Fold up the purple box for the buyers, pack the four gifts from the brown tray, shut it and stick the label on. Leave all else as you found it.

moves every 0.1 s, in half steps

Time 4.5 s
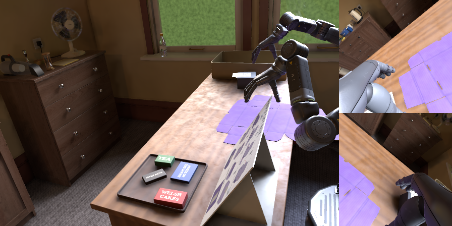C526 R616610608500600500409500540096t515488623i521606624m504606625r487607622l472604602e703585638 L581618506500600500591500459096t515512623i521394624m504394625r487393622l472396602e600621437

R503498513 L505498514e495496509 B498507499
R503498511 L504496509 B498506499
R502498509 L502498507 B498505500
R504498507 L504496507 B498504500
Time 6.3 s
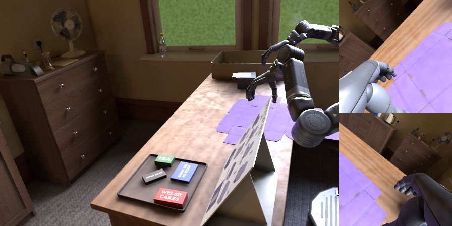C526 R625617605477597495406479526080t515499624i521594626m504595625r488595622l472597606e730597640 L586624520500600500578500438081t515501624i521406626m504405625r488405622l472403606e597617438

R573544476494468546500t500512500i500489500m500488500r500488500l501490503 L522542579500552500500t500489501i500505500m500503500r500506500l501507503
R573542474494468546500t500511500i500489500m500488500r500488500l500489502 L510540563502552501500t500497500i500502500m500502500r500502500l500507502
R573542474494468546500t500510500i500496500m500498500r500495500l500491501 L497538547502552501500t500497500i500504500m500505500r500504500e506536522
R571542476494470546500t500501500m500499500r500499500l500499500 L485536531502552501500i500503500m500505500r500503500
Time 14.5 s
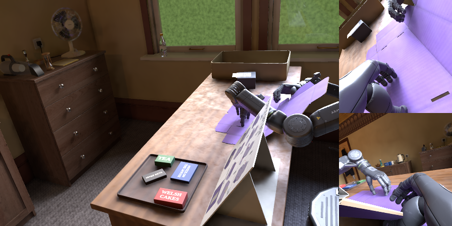C526 R624651567441543432420456541036t514508624i521559626m504561625r488560622l472562609e744672598 L573662545500600502453502412061t514490624i520412625m504416624r488418622l472416609e599632461

R498496501491506487500i500494500m500496500r500494500l500494500
R498496501492506485500i500494500m500495500r500494500l501494500
R495496503492504485500i500494500m500495500r500495500l501495500 Lt501500500
R495496503492502485500m500495500
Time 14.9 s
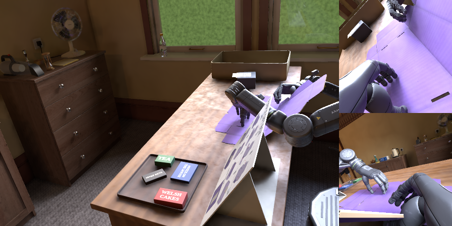C526 R624651568442544431418466547030t513508624i521552626m504555625r488553622l473554609e741675594 L573662545500600503453502412061t514490624i520412625m504415625r488418622l472416609e599632461

R495494505492502483500m500495500e474506497
R493494504491502481500t502517499i500495498m500499499r500496500l500496500 Lt501501500
R493494504494500486500t503530496i499489495m500497498
Rt505542490i498483492m500495496
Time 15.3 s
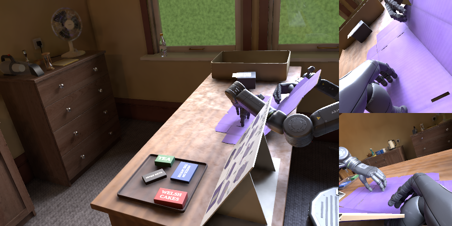C526 R623650568447545428416478549018t513515624i521545624m504551624r487549622l472550610e736675594 L573662545500600503453503412061t514490624i520412625m504415625r488418622l472416609e599632461

R498498501501500496500t505540487i498486492m500494496 Li501502500m500499500r500496500l500496500
R498498499t504537486i498489494m501491497r500499500
Ri498488493m501492498
Ri498486492m501493499r501494497 Lt501498500r500505500l501505500
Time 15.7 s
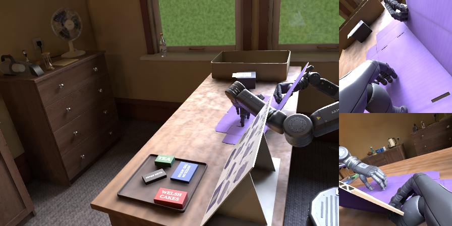C526 R623650568448545428415480549000t515529623i520540621m505544621r487548622l473549609e736675595 L573662545500600503453502412061t514490624i520413625m504416624r488414622l472412609e599632461

Lm500499501
Rt504532487
Rt504533486r501497498
hold
hold
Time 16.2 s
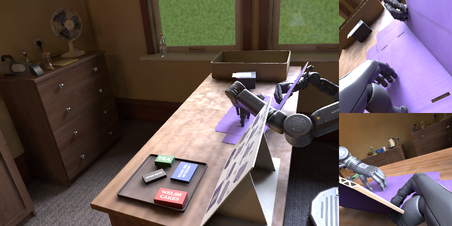C526 R623650568448545428415479549000t515528623i520539621m506542622r488546621l473549609e736675595 L573662545500600503453502412061t514490624i521413625m504416625r488420622l473418609e599632461

R496502501501502498500
R493506502 L503518497
R493506504499502496500 L503504497
R491508504500502492500m499495497r500499499 L502484501
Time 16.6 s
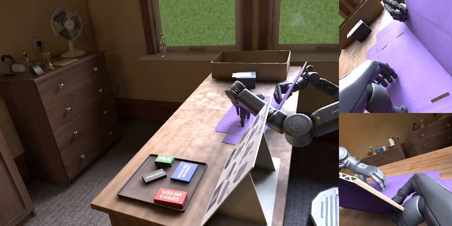C526 R622650569448545427415481549000t516528623i520539621m506542622r488546621l473549609e735675595 L573662545500600501453501412061t513490624i521413625m504415625r488420622l473418609e599632462

R491508504500502492500 L499444518
R495506503500502494500 L495402540498502501500t502502500r500494500l500495500
R499506504500502494500 L498380551500500500500
R499506504500502494500 L505382551500496500500e489424557
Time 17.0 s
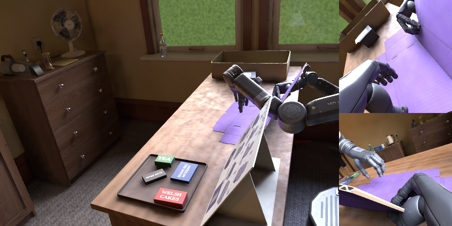C526 R621650569450545426414485549000t515528623i520539621m504543623r487547621l473549609e733675595 L572644552500600500453500412061t515491624i521414625m504415625r488415622l473413609e597623470

R495504503499502489500 L510382546500492500500
R493504504496502484500 L515384544500490500500l500499500
R490504508493502481500 L517384542500488500500
R487504509491502479500 L519380543500486500500
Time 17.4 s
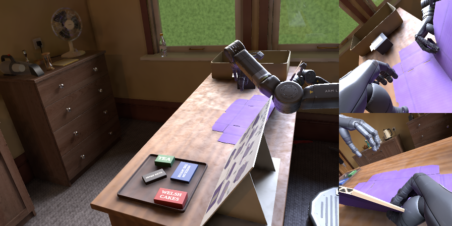C526 R619650570453545424414494550000t515528623i520539621m504544623r487547621l473549609e729674597 L575620562500600500460500408062t515491624i521414625m504415625r488414622l473412609e596608480

R485504510490500476500 L519382530502482501500
R485506510490500476500m501493495r501498499 L517384513504476501500
R485508508490502476500 L514384487506464500500e498442477
R485508508490502475500 L511382466511454499500e492452454
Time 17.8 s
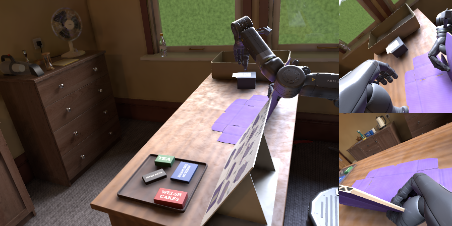C526 R616650572459545421414508550000t515528623i520539621m504544622r488547621l473549609e723672600 L578599564500600502475502403062t515491624i521414625m504415625r488414622l473412609e597594483

R483510510489500472500 L510388449513448497500
R480512511488500470500m501492495r500499500e455486513 L510402442513446497500
R480514511486500469500 L509432430511444499500
R480518511486500469500 L508458417510444503500
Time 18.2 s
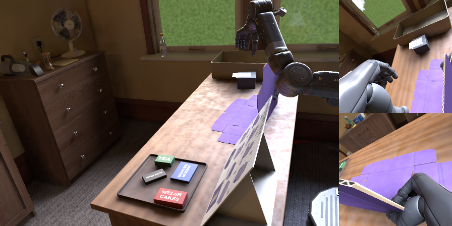C526 R613651574468542415417531547000t516528623i520539621m505543622r488547621l473549609e714670603 L580579551497599511518512402062t515491624i521414625m504415625r488414622l473412609e595588470

R481520509488500470500 L507480407507444504500
R481524509488500468500 L506488402505444504500
R483526508486500467500 L507490400506444502500
R486530506488500470500r501497498 L507490400506444502500
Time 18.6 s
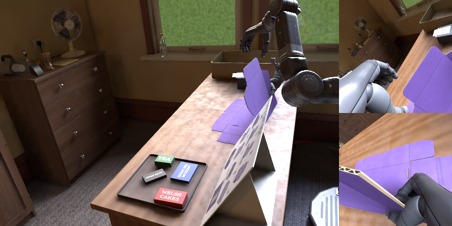C526 R609653577476538410426552542000t517528623i520539621m505542621r488546621l473549609e706666606 L581576531489598514554517417062t515491624i521414625m504415625r488414622l473412609e594589452

R486532505488500470500 L508488403508444502500e513488423
R488534505488500470500 L506490408505446504500e520476420
R494530500490498475500 L506492441504466501500e517478447
R496518499496500484500t501532487i498485491 L504494476e508488477
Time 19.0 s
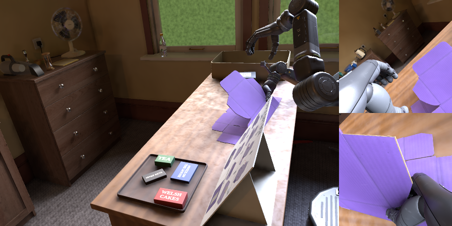C526 R607657578482534408435567537000t517529623i520541622m505541621r489544619l473549609e700663606 L581575516483598514575522438062t515491624i521414625m504415625r488414622l473412609e598586438

R503502497503500503500 L502498499e502498494
R510490494513500520500
R517482490519500530500i498483489r500501500e534518491
R522480487520500532500
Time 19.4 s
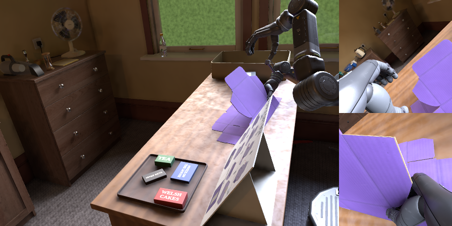C526 R608654577478539411428555542000t517529623i520541622m505541621r489544619l473549609e703665606 L581575516484598514576521438062t515491624i521414625m504415625r488414622l473412609e598585437

R525482486520500532500
R525486486520500532500
R525488486520500532500
R527490487520498532500
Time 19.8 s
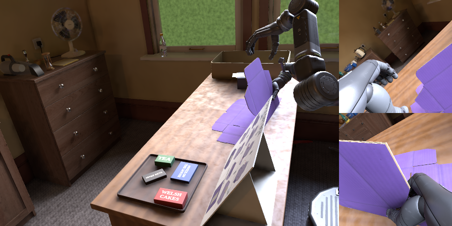C526 R612651574468544416418532548000t516529623i520540622m505542621r489544619l473549609e711668604 L581575516484598514576521438062t515491624i521414625m504415625r488414622l473412609e598585437

R527488487520498532500e549520480
R527488487519500530500t501531488e545520479
R519490491511500520500
hold
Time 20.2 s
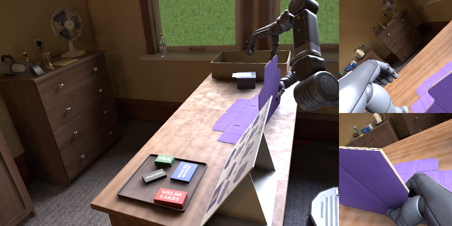C526 R616649572460547421414512550000t516529623i520540622m505542622r489545619l473549609e720672601 L582575516484598514576521438062t515491624i521414625m504415625r488414622l473412609e598585437

hold
hold
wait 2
R502500499 L504498499
R504502499t501531487m501492495 L506496502
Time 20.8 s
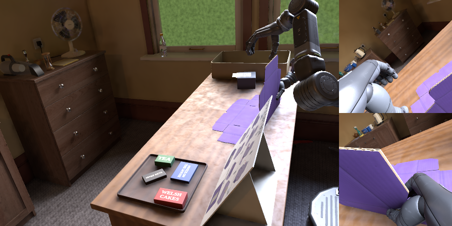C526 R616649572461547421414512550000t516529623i520540622m505542622r489545619l473549609e720672601 L582575516484598514576521438062t515491624i521414625m504415625r488414622l473412609e598585437

hold
R502498501499500502500
hold
hold
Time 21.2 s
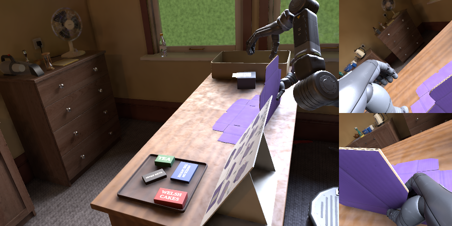C526 R616650572460546421414512550000t515529623i520540622m504542622r489545619l473549609e721672601 L582574517484598514576521438062t515491624i521414625m504415625r488414622l473412609e598585437

R484496506 L506488500501500502500
R468496512500498500500 L512480501503500505500
R455496514 L516474502503500505500
R450498515501498498500 L514474502503500505500
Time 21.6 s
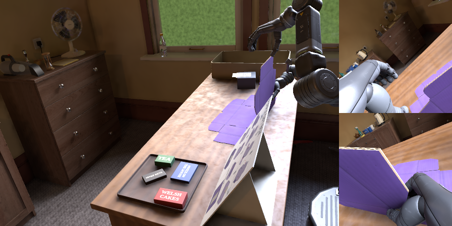C526 R609649574461546420414512549000t515529623i520540622m504542622r489545619l473549609e716671602 L584571517481597515575524438062t515491624i521414625m504415625r488414622l473412609e598583438

R443496518500498500500r500501500 L514472502505500505500
R441498519500496500500e444486499 L514474502505500505500
R436498520 L515474504505500505500
R433498519500496500500 L514474504505500505500e507480498
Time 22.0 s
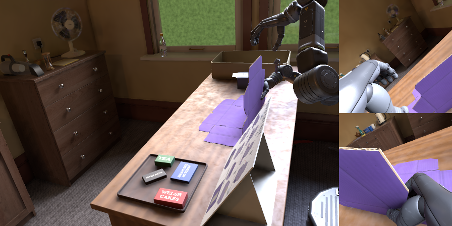C526 R596649578464546419412512547000t515529623i520540622m504542622r489546619l473549609e704667603 L586566518478596518574529439062t515491624i521414625m504415625r488414622l473412609e599581439

R430498522 L514474502505500505500e509478490
R430496522500498500500 L514474502505500505500e508480492
R430496522500498500500 L516474502505500505500e506482500
R428500522500496500500 L514476504
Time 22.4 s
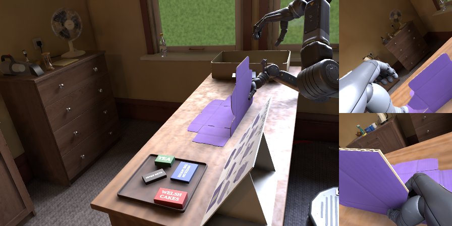C526 R581650583466546418411512544000t515529623i520540622m504543622r489546619l473549609e692662603 L588561518474594521573533440062t515491624i521414625m504415625r488414622l473412609e600576438

R429496524 L510482503503500503500
R432498523500498500500
R435498519500498500500
R437498518500498500500e446446502
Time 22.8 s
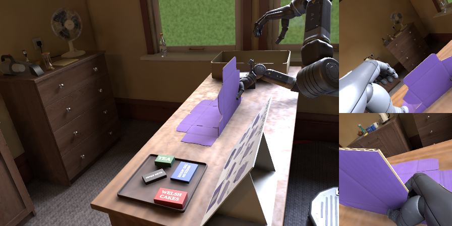C526 R567649587468546417410512541000t515529623i520540622m504542622r489546619l473549609e679653602 L589560519473594522573534441062t515491624i521414625m504415625r488414622l473412609e600575438

R441498517500498500500e452440508
R447496519e453438506
R453496518500498500500e454444494
R461496514
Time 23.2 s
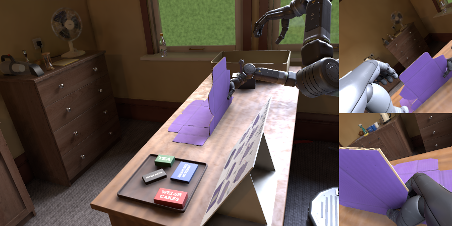C526 R556649590470546416409512539000t515529623i520540622m504542622r489546619l473549609e669641602 L589560519473594522573534441062t515491624i521414625m504415625r488414622l473412609e600575438

R478498506
R493498502 L504496499
hold
Rt501530488m501491494
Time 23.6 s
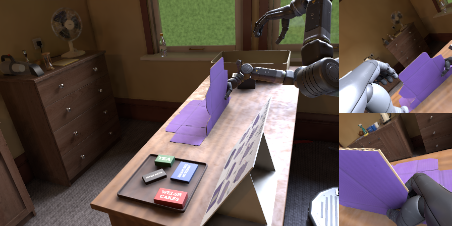C526 R554649591470546416409512539000t515529623i520540622m504543622r489546619l473549609e666638601 L589560518473594522573534441062t515491624i521414625m504415625r488414622l473412609e600575438

L502498501
hold
R502496501
L501498502
hold
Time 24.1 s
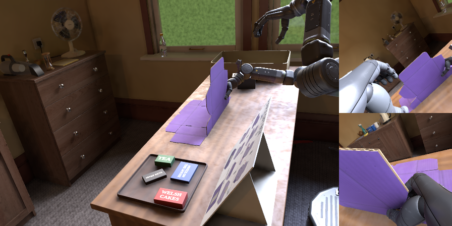C526 R554649591470546417409512540000t515529623i520540622m505542622r489546619l473549609e666637601 L589560519473594522573534441062t515491624i521414625m504415625r488414622l473412609e600575438

hold
hold
B504502500
B515509501
R502498501 B528517501
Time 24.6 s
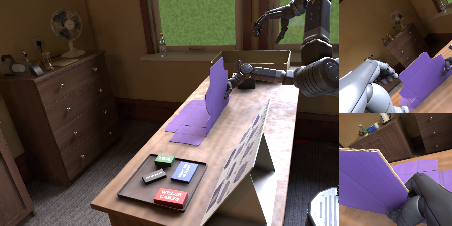C526 R554649591470546416409512540000t515529623i520540622m505542622r489546619l473549609e664637601 L588559519473594522573535441062t515491624i521414625m504415625r488414622l473412609e598575438

R494502498501500498500 B538523502
B540524502
Rt501527490i498485491m501492494r499501500 B534520502
Rt501530488i498483489m501491493 B520512500
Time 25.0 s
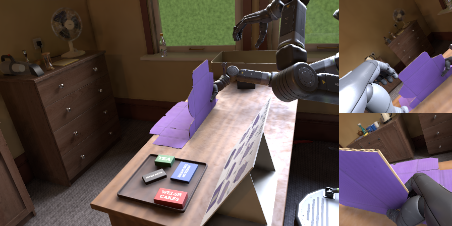C526 R532650589471546416409513539000t515529624i520540622m505542621r489546619l473549609e645637600 L566561517474594522573534441062t515491624i521414625m504415625r488414622l473412609e581575436

Rm501491494
hold
Rt500526490i498485491m501492495
Rt501528489i498484490m501492494
